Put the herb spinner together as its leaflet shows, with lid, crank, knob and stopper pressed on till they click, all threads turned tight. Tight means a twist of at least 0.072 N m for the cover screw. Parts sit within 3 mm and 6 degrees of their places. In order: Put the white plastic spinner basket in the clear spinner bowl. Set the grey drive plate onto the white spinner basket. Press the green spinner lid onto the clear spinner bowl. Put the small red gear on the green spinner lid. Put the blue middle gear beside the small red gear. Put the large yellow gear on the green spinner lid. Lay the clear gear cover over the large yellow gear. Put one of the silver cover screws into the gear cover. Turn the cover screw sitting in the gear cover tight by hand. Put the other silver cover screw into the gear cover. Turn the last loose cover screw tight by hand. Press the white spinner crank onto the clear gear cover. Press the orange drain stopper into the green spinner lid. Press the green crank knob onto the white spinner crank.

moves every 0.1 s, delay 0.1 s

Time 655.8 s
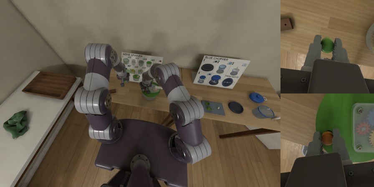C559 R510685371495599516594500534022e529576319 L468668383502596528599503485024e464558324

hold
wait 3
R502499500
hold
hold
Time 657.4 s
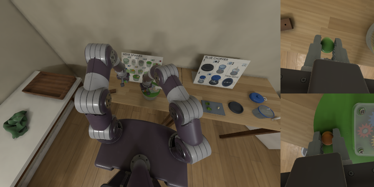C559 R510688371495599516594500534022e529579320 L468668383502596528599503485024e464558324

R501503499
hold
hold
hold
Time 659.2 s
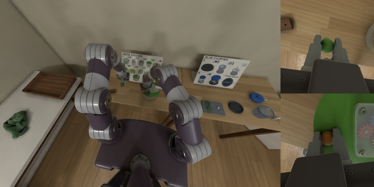C559 R510688371494599516594500534022e529579320 L468668383502596528599503485024e464558324

R501500499500500500518
hold
hold
R501499498
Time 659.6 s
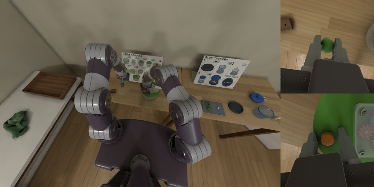C559 R510689371495599516594500534040e529580320 L468668383502596528599503485024e464558324

R501497498
R501486498
R504475498500501500500 L503499498
R514471493500504501500 L514498497501503500500
R525471487501507501500 L527497496501506500500
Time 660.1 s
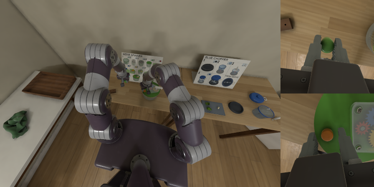C559 R511683371495599516594500533040e530575318 L468668383502596528599503485024e464558324

R537477481501509501500 L541496495501509499500
R545482477500511500500 L550496494502511499500
R548485475500513500500 L554496493502512499500
R547485475501513500500 L555496493501512498500
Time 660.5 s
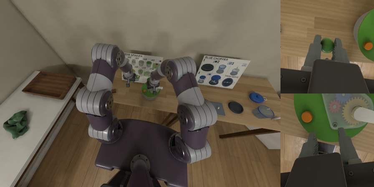C559 R526673364495598518598501520040e538562312 L484667382506595530596503473024e472557323

R547485476501513500500 L555496493500512498500
R547485476501513500500 L554496492500512498500
R548485475501513499500 L554496492499511499500
R548485475501513499500 L555496492498511499500
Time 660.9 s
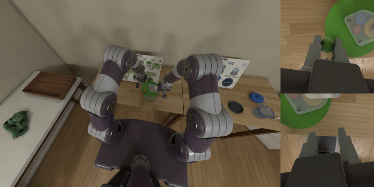C559 R546667353498598521600502501040e550553304 L508665379512595529590502456024e482558321

R548485475501514499500 L554497492498511500500
R549485476501514499500 L554497492498510500500
R549485475501515498500 L553497492497510501500
R548486475501515498500 L551498493496509501500
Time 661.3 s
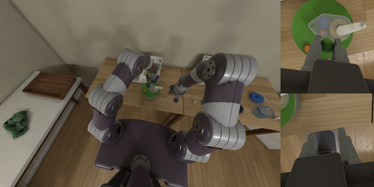C559 R567660343503597524598502481040e559546294 L532664376515596523582501442024e493562320

R548485475501515498500 L540505494497507501500
R549485475501516498500 L527513495499505500500
R549485475501517497500 L514517497500503499500
R548485474501516497500 L504518499
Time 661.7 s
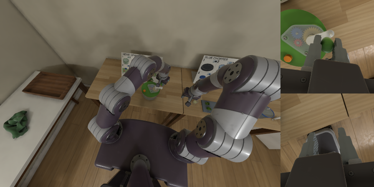C559 R588654333510596525591501459040e566542284 L549666373515597518575501434024e503570321

R548484474501517497500 L499511500
R548485474501517497500 L498503499
R550485474501517497500
R550484474501517497500
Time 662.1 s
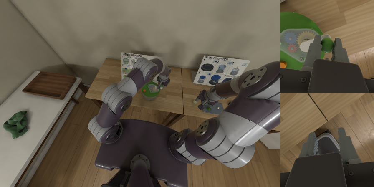C559 R609648322518596523578500438040e571539276 L551672373516597518574500433024e505574322

R548485474501517497500
R543486476501516497500
R535488481501513498500
R524492486501509498500
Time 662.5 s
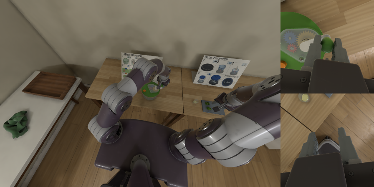C559 R629642312526594520561500420040e576538271 L551672373516597518574500433024e504574322

R513495492
hold
hold
hold
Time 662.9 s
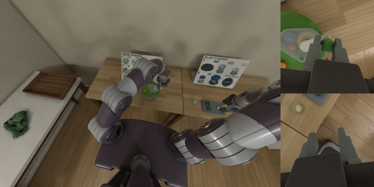C559 R636640308529594519554501416040e578539270 L551672373516597518574500433024e504574322

hold
hold
R497499499 L499499500
hold
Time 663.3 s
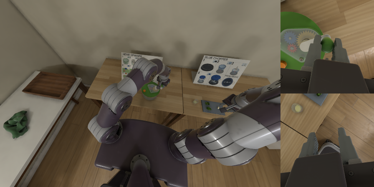C559 R636640308529594519554500416040e578539270 L551672373516597518574500433024e504574322

hold
hold
L498500499
L498502498
L499504498
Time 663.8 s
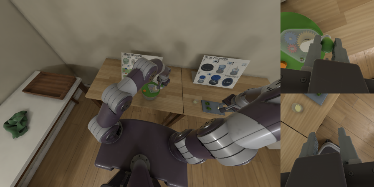C559 R636640308529594519554500416040e577539270 L551672373516597518574500433024e504574323

L499504498
L499504499
L499504499
L499504499
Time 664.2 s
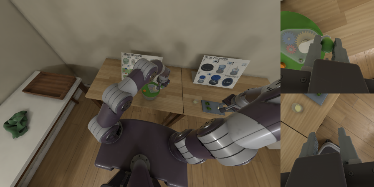C559 R636640308529594519554500416040e577539270 L551674373516597518574500433024e505575323

L498504499
L498504499
L499504499
L499503500
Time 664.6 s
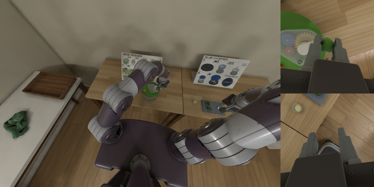C559 R636640308529594519554500416040e577539270 L551676373516597518574500433024e505576323

hold
hold
hold
L498503499
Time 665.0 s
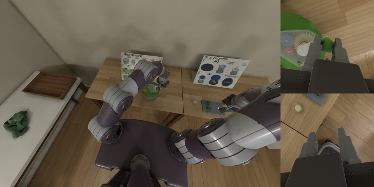C559 R636640308529594519554500416040e577539271 L551677373516597518574500433024e505577324

L498505499
L497506499
L496507499
L496508499499500501500
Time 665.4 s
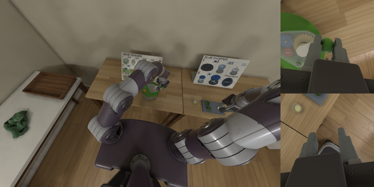C559 R636640309529594519554500416040e577539271 L551677374516597518574500433024e505577324

L496509499
hold
hold
L496506499
L496503499
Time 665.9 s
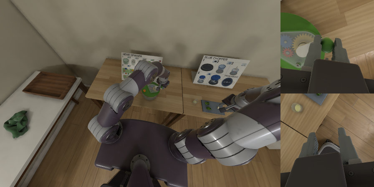C559 R636640309529594519554500416040e578539271 L552677374516597518574500433024e506578325

L496500499
L496498499
hold
hold
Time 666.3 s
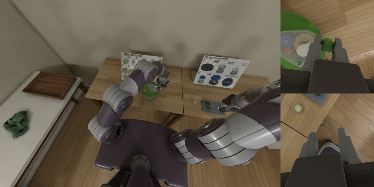C559 R636640308529594519554500416040e577539270 L551677373516597517574500433024e505577324

L498499499500500501522
hold
hold
hold
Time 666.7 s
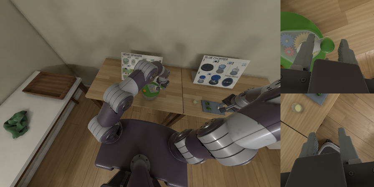C559 R636640308529594519554500416040e577539270 L551677373515597517574500433046e505577324

L499497499
L499487499
L497476499500500499540
L492469500501499499540
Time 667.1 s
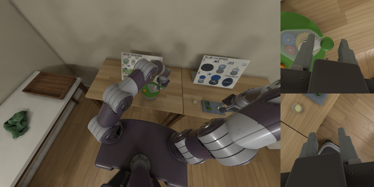C559 R636640308529594519554500416040e577539270 L551673373515597517574500433046e505576323

L485465502502497498540
L473468505504494497516
L462474508505492496500
L457478509505492496500
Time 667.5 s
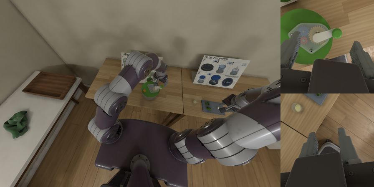C559 R636640308529594519554500416040e577539270 L542660375518596523578500438094e498564320

L455479509504491498500
L456481508502490499500
L459482507501491500500
L467486505500493501500
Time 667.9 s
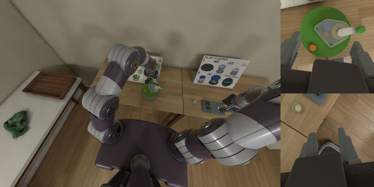C559 R636640308529594519554500416040e578539270 L526652379519594530585500448094e486554316

L476490503500495501500
L488495501500497500500
L495498500
hold
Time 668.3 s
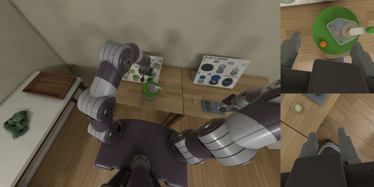C559 R636640308529594519554500416040e578539270 L516647380516593531589500454094e481551314

hold
hold
hold
hold
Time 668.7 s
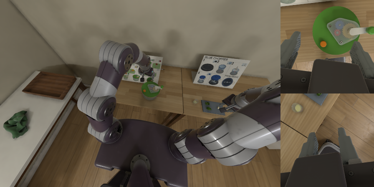C559 R636640308529594519554500416040e578539270 L515647380516594531589500454094e481551314

hold
hold
hold
hold
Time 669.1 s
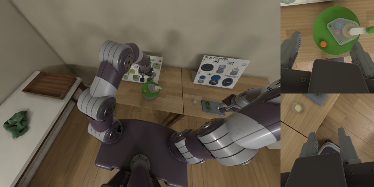C559 R636640308529594519554500416040e578539270 L515647380516594531589500454094e481551314

done
